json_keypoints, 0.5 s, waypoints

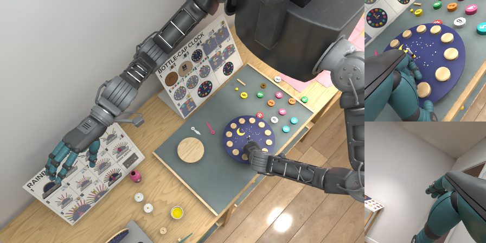R 747 -83 649, 72 16 -67, 67 6 74, 96, tips 15 -12 123, 21 106 124, 4 106 125, -13 107 122. L 210 146 42, -5 21 -98, 42 89 17, 28, tips 17 -18 107, 16 -78 107, 6 -44 74, -10 -40 66. Base. Camera 677 313 1439, -24 -34 -91, -71 70 -8
{"right": {"points": [660.6, -102.0, 729.7, 708.1, -86.3, 606.2, 786.3, -79.3, 691.6], "thumb": [15.0, -12.1, 123.0], "index": [21.1, 105.7, 124.2], "middle": [4.0, 106.4, 125.3], "ring": [-12.5, 106.7, 121.6]}, "left": {"points": [215.1, 121.1, 159.1, 219.7, 167.2, 45.8, 199.6, 124.8, 37.8], "thumb": [16.6, -18.2, 106.6], "index": [16.0, -78.0, 106.6], "middle": [6.2, -43.7, 73.9], "ring": [-9.8, -40.1, 65.6]}, "base": [0.0, 0.0, 0.000]}

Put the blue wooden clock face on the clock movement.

{"right": {"points": [660.4, -102.6, 729.8, 707.9, -86.9, 606.2, 786.1, -79.9, 691.6], "thumb": [14.9, -12.0, 123.1], "index": [21.1, 105.6, 124.3], "ring": [-12.6, 106.7, 121.6]}, "left": {"points": [214.3, 118.7, 179.0, 219.3, 165.6, 66.1, 199.1, 123.0, 57.7], "thumb": [16.2, -18.3, 107.1], "index": [15.8, -76.6, 108.6], "middle": [6.3, -43.9, 73.7], "ring": [-9.8, -40.1, 65.7]}}
